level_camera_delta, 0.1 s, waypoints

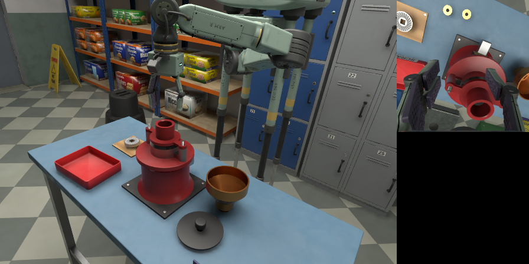R -80 276 685, 0 100 1, 94 0 -33, 68. Camera 512, 2 47 88, 100 -5 0

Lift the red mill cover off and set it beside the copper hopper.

R503486433500532500500
